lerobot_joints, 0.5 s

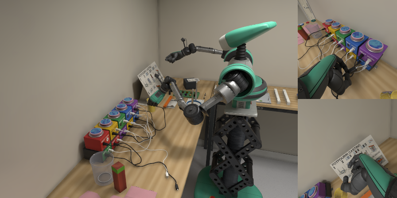R joints 61 78 -48 120 59 -49 115, 552 -243 362, 51 72 -47, 76 -63 -16, 16, tips 17 25 107, 17 69 108, 7 44 74, -10 40 66, -21 39 60. L joints 51 34 -52 105 23 -98 123, 556 137 160, 37 -36 -86, -43 -89 19, 0, tips 17 -38 106, 19 -53 108, 6 -45 63, -10 -43 56, -22 -42 51. Torso joints 345. Base. Camera 49 1494 895, 33 -84 -43, -94 -35 -4
{"right_j1.pos": 60.8, "right_j2.pos": 77.6, "right_j3.pos": -47.5, "right_j4.pos": 119.5, "right_j5.pos": 58.6, "right_j6.pos": -49.0, "right_j7.pos": 115.4, "right_grip.pos": 17, "right_thumb_x.pos": 17.5, "right_thumb_y.pos": 25.3, "right_thumb_z.pos": 106.6, "right_index_x.pos": 17.2, "right_index_y.pos": 68.5, "right_index_z.pos": 107.8, "right_middle_x.pos": 6.6, "right_middle_y.pos": 44.0, "right_middle_z.pos": 74.3, "right_ring_x.pos": -9.9, "right_ring_y.pos": 40.2, "right_ring_z.pos": 66.1, "right_little_x.pos": -21.4, "right_little_y.pos": 39.3, "right_little_z.pos": 59.9, "left_j1.pos": 50.8, "left_j2.pos": 33.8, "left_j3.pos": -52.1, "left_j4.pos": 105.1, "left_j5.pos": 22.7, "left_j6.pos": -97.8, "left_j7.pos": 123.1, "left_grip.pos": 0, "left_thumb_x.pos": 16.8, "left_thumb_y.pos": -38.2, "left_thumb_z.pos": 106.0, "left_index_x.pos": 18.9, "left_index_y.pos": -53.1, "left_index_z.pos": 107.8, "left_middle_x.pos": 6.5, "left_middle_y.pos": -44.8, "left_middle_z.pos": 62.6, "left_ring_x.pos": -10.5, "left_ring_y.pos": -42.6, "left_ring_z.pos": 55.8, "left_little_x.pos": -22.0, "left_little_y.pos": -41.7, "left_little_z.pos": 50.8, "t1.pos": 345.5, "forward.pos": 0.0, "left.pos": 0.0, "turn_left.pos": 0.0}

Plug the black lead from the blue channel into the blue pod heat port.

{"right_j1.pos": 60.8, "right_j2.pos": 77.6, "right_j3.pos": -47.5, "right_j4.pos": 119.5, "right_j5.pos": 58.6, "right_j6.pos": -49.0, "right_j7.pos": 115.3, "right_grip.pos": 17, "right_thumb_x.pos": 17.4, "right_thumb_y.pos": 25.1, "right_thumb_z.pos": 106.6, "right_index_x.pos": 17.3, "right_index_y.pos": 68.6, "right_index_z.pos": 107.7, "right_middle_x.pos": 6.6, "right_middle_y.pos": 44.0, "right_middle_z.pos": 74.4, "right_ring_x.pos": -9.9, "right_ring_y.pos": 40.2, "right_ring_z.pos": 66.2, "right_little_x.pos": -21.2, "right_little_y.pos": 39.3, "right_little_z.pos": 60.0, "left_j1.pos": 49.6, "left_j2.pos": 36.3, "left_j3.pos": -45.7, "left_j4.pos": 92.2, "left_j5.pos": 23.3, "left_j6.pos": -96.4, "left_j7.pos": 127.7, "left_grip.pos": 0, "left_thumb_x.pos": 17.9, "left_thumb_y.pos": -44.5, "left_thumb_z.pos": 102.8, "left_index_x.pos": 20.0, "left_index_y.pos": -46.9, "left_index_z.pos": 104.4, "left_middle_x.pos": 6.5, "left_middle_y.pos": -44.8, "left_middle_z.pos": 63.2, "left_ring_x.pos": -10.7, "left_ring_y.pos": -42.4, "left_ring_z.pos": 55.8, "left_little_x.pos": -21.4, "left_little_y.pos": -41.1, "left_little_z.pos": 50.8, "t1.pos": 344.9, "forward.pos": 0.1, "left.pos": 0.0, "turn_left.pos": 0.0}
